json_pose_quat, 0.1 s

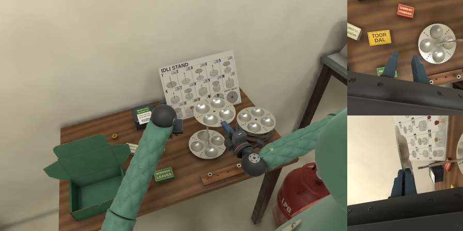R 604 -250 226, 98 -20 1, 1 0 -100, 3. L 719 -63 201, 34 -26 -90, -61 -79 0, 30. Base. Camera 100 246 991, 63 -33 -71, -54 -83 -9
{"right": {"position": [0.604, -0.250, 0.226], "rotation": [0.449, -0.446, 0.546, -0.549], "gripper": 0.003}, "left": {"position": [0.719, -0.063, 0.201], "rotation": [0.072, 0.923, -0.315, 0.207], "gripper": 0.030}, "base": [0.000, 0.000, 0.000]}

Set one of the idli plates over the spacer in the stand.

{"right": {"position": [0.609, -0.222, 0.224], "rotation": [0.430, -0.427, 0.562, -0.564], "gripper": 0.000}, "left": {"position": [0.722, -0.056, 0.208], "rotation": [0.066, 0.928, -0.308, 0.199]}}
